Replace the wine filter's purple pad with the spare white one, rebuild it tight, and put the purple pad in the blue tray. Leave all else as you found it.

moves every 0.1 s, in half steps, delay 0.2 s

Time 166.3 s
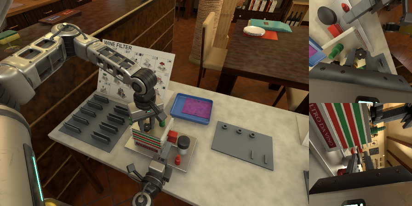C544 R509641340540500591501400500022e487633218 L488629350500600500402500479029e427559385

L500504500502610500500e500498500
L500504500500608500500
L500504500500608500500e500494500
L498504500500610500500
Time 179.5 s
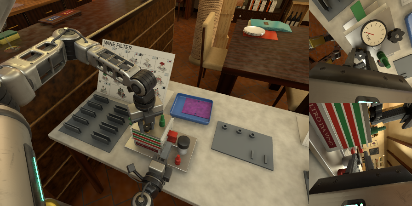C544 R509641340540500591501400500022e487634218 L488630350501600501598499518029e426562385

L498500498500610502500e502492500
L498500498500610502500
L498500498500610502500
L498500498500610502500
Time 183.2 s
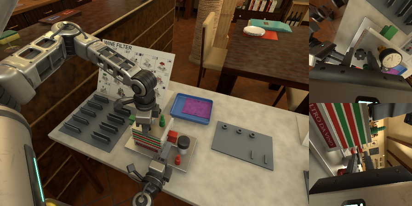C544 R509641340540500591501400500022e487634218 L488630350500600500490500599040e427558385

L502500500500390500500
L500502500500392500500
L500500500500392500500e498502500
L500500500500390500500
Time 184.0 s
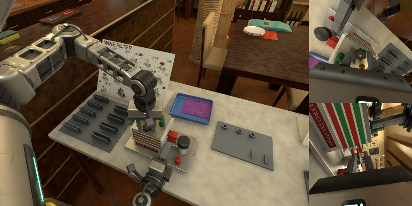C544 R509641340540500591501400500022e487633218 L488631350500600501402500482040e427559385

L500500500500392500500e498502500
L500500500500390498500
L500500500500390498500
L498500500500392500500e496502502
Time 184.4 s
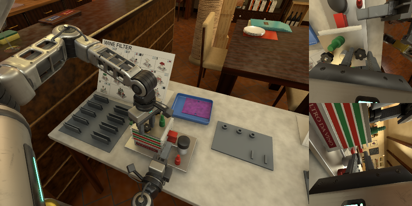C544 R509641340540500591501400500022e487633218 L488631350500600501446501416040e427560385

L500500500500392500500
L500500500500390500500
L500500500498390500500e500502500
L500500500500390498500
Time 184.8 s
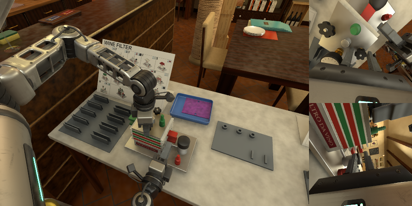C544 R509641340540500591501400500022e487633218 L488631350500600501525501403040e427561385

L500500500500392498500
L500500500500392500500e500504500
L500500500500390500500
L500500500500390500500
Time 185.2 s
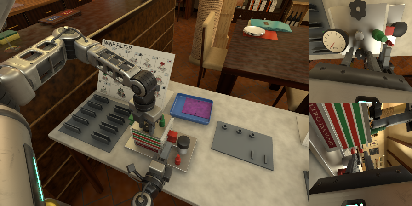C544 R509641340540500591501400500022e487633218 L488631350500600500588500452040e427562385

L500500500500392498500e498504500
L500500500500392498500
L500500500500398500500
L500500500500436500500e502496500
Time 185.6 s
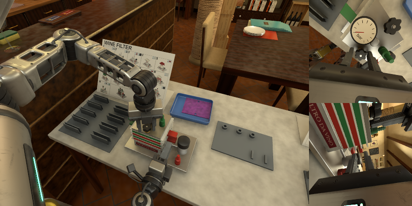C544 R509641340540500591501400500022e487633218 L488631350500600501595499532040e426563385

L500500500500478500500
hold
L500500500500500500460
hold
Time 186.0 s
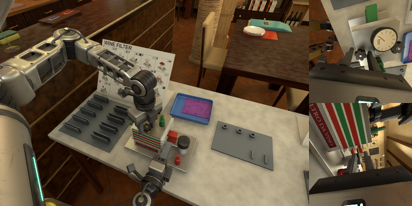C544 R509641340540500591501400500022e487633218 L488631350500600501576500565040e426563385

hold
hold
L500500500500508500500
L500500500500546500500
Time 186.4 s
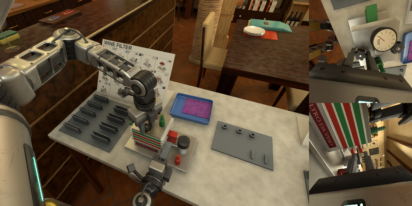C544 R509641340540500591501400500022e487633218 L488631350500600501576499566031e426563385

L500500500500586500500
L500500498500606500500
L500500498500610500500
L500500498500610502500e504492500
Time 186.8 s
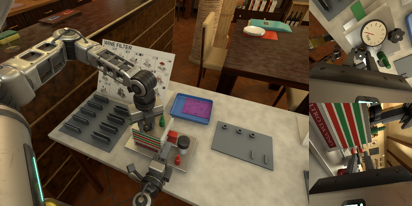C544 R509641340540500591501400500022e487633218 L488631350501600501598499517031e426563385

L498500498500608502500
L498500498500608502500
L498500500500610502500e504492500
L498500500502610502500
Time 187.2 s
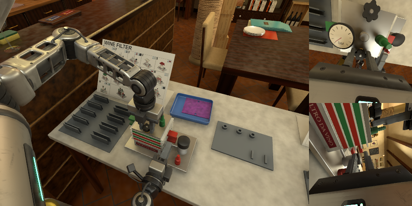C544 R509641340540500591501400500022e487633218 L488631350501600500580499440032e426562385

L498500500502610502500
L498500500502610502500
L498500500502610502500e504492500
L498500500502608502500
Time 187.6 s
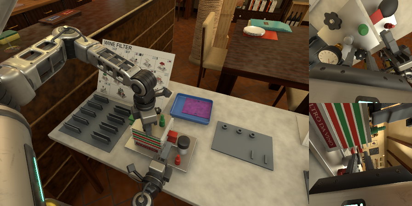C544 R509641340540500591501400500022e487634218 L488631350501600499510499400032e426561385

L498500500502608500500
L498500500502610500500e502494500
L498500500502610500500
L498502502502610500500
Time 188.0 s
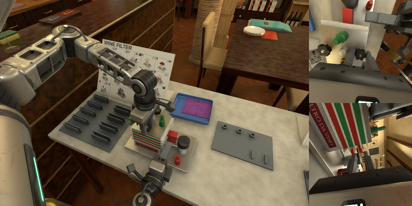C544 R509641340540500591501400500022e487633218 L488631350500600499434499425032e427560385

L498502502502610500500e502496498
L498502502502610498500
L498502502502610498500
L498502502502608498500e498494500
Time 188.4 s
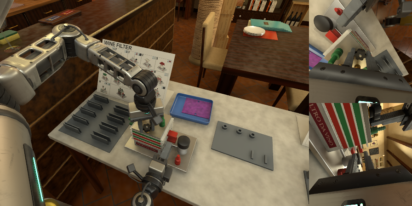C544 R509641340540500591501400500022e487633218 L488631350500600500400500498032e427559385

L500502502502608498500
L500502502500610498500
L500502502500610500500e500494500
L500502500500610500500
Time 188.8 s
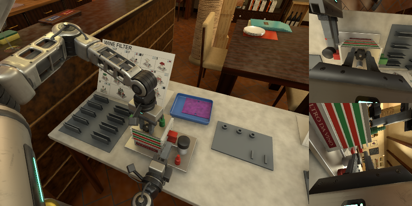C544 R509641340540500592501400500022e487634218 L488631350500600500430500571032e428559385

L500502500500610500500
L500502500500610500500
L500502500500602500500e500494500
L500502500500564500500
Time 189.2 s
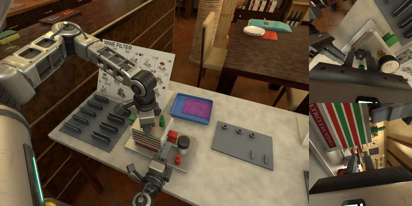C544 R509641340540500592501400500022e487633218 L488631350500600500505500600032e427558385

hold
hold
hold
L500500500500500500510
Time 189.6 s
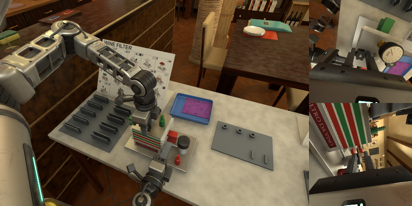C544 R509641340540500591501400500022e487633218 L488631350500600500533499594031e428557385

L500500500500500500509
hold
hold
L500500500500476500500
L500500500500432500500
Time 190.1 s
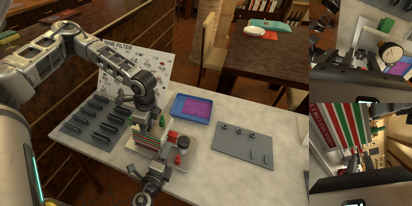C544 R509641340540500591501400500022e487633218 L488631350500600500533499594040e428557385

L500500500500400500500
L500500500500392500500e500502500
L500500500500390500500
L502500500500390500500
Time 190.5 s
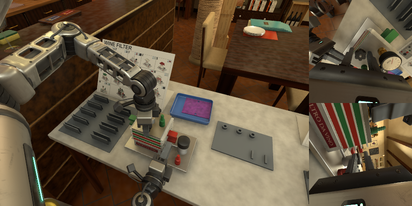C544 R509641340540500591501400500022e487633218 L488631350500600500480500598040e427558385

L500500500500392500500e500500500
L500500500500392500500
L500500500500390498500
L500502500500390500500
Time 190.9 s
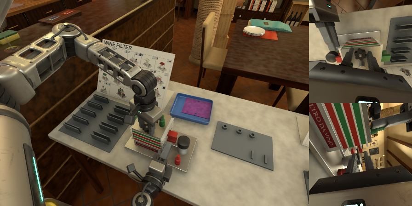C544 R509641340540500591501400500022e487633218 L488631350500600500415500552040e427559385

L500500500500390500500e502502498
L500500500500392500500
L500500500500392500500
L500500500500390500500e500500500
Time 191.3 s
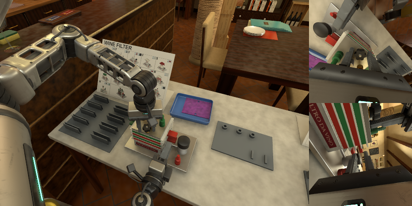C544 R509641340540500591501400500022e487633218 L488631350500600501404500472040e427560385

L500500500500390500500
L500500500500392500500
L500500500500392498500e496502502
L500500500500390498500
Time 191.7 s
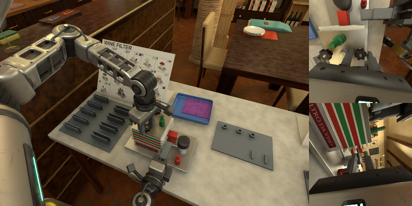C544 R509641340540500591501400500022e487633218 L488631350500600500455500411040e427561385

L500500500500390500500
L500500500500390500500e502500500
L500500500500390500500
L500500500498392500500
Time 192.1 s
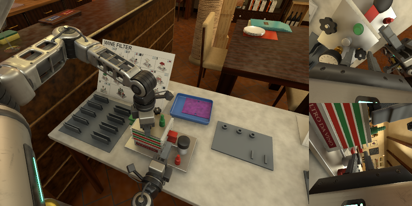C544 R509641340540500591501400500022e487633218 L488631350500600501535501406040e427561385

L500500500498392498500
L500500500500390498500e498502500
L500500500500390500500
L500500500500392500500
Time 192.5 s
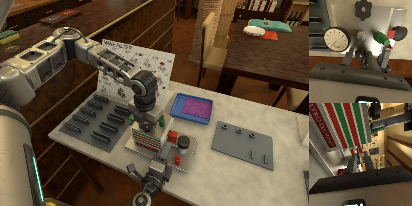C544 R509641340540500591501400500022e487633218 L488631350501600500592500462040e426562385

L500500500500392500500
L500500500500390500500e500504500
L500500500500414500500
L500500500500460500500
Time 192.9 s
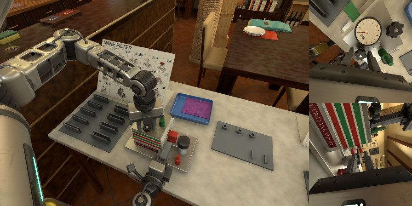C544 R509641340540500591501400500022e487633218 L488631350500600500591500542040e426563385

L500500500500490500500
hold
L500500500500500500460
hold
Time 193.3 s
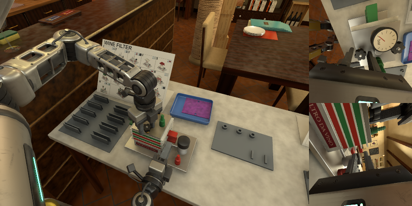C544 R509641340540500591501400500022e487633218 L488631350500600500575500566040e426564385

hold
hold
L500500500500524500500
L500500500500566500500e502492500
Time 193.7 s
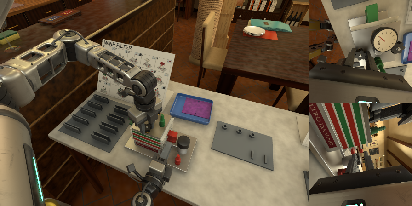C544 R509641340540500591501400500022e487633218 L488631350500600500575500566029e426564385

L500502500500596500500
L500502500500604500500
L500502500500604500500
L498502500500606500500e500494500
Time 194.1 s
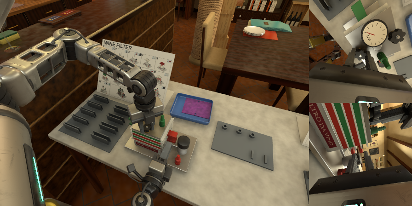C544 R509641340540500591501400500022e487633218 L488631350500600500598500519029e426563385

L498502500500606500500
L498502500500604500500
L498502500500604500500
L498502500500606500500e502492500
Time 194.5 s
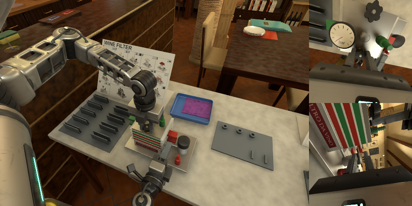C544 R509641340540500591501400500022e487633218 L488631350501600500583500444029e426562385

L498502500502606500500
L498502500502604500500
L498502500502604502500
L498502500502606502500e504492500
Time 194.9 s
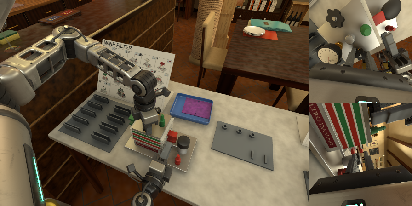C544 R509641340540500591501400500022e487633218 L488631350501600500519500402029e427561385

L498502500502606500500
L498502500502606500500
L498502500502606500500
L498502500502606500500e504490498
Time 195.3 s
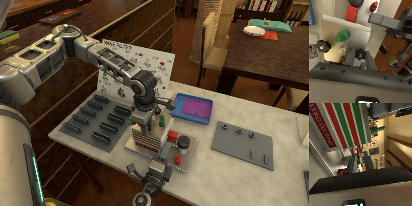C544 R509641340540500591501400500022e487633218 L488631350501600500444500417029e427560385

L498502500502606500500
L498502502502608500500
L498502502502608500500
L498502502502606500500
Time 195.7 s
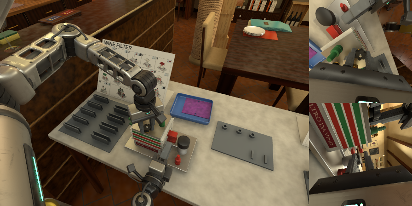C544 R509641340540500591501400500022e487633218 L488631350500600499402500481029e427559385

L500502502502606500500e502494500
L500502502502608500500
L500502500502608500500
L500502500502608500500
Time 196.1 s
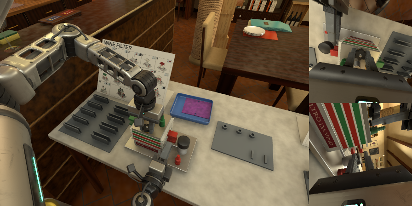C544 R509641340540500591501400500022e487633218 L488631350500600500417500556029e428558385

L500502500502584500500e500494500
L498502500500546500500
hold
hold
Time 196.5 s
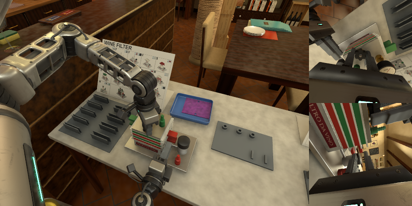C544 R509641340540500591501400500022e487634218 L488631350500600501467499595032e428558385

hold
L500500500500504500511
hold
hold
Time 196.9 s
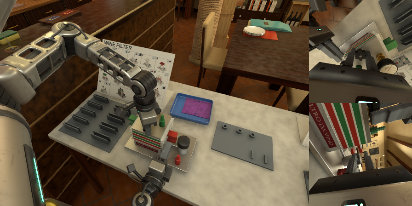C544 R509641340540500591501400500022e487634218 L488631350500600500470500595039e428558385

hold
R498486494500500500539 L502486500
R493458484 L500462500
R489436474 L500440500
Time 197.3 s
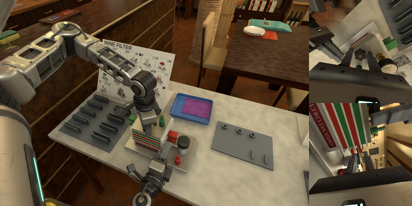C544 R509640340540500591501400500024e487634217 L488630350500600500471500596042e428557385

R487424468 L500430500
R485424469 L498426496
R487432472 L492428490e490464498
R491454482 L483436483500500500518e486464499
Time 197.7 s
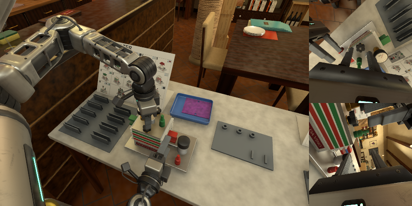C544 R506625333540501591501400500061e489633211 L488616350500600500472500596042e425552385

R498478492 L473446473
L463458461
L450466450
L448474448
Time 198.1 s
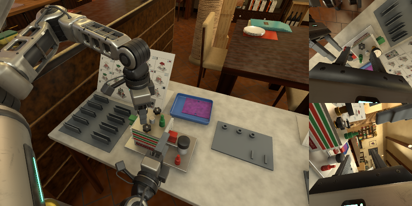C544 R505619331540501591501400500061e491632210 L482603344501600501472500596060e422545384

L456482456
L473490471
L490496488
hold
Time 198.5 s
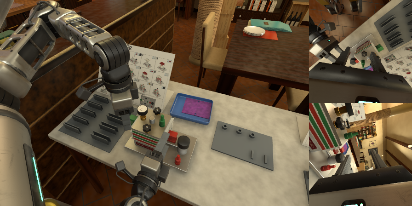C544 R505619331540500592501400500061e491632210 L473599335501600501472500596060e421543384

hold
hold
hold
hold
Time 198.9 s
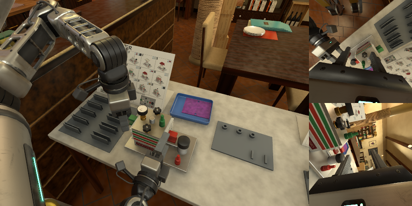C544 R505619331540500591501400500061e491632210 L473599334501600500472500596060e421543384

hold
hold
hold
hold
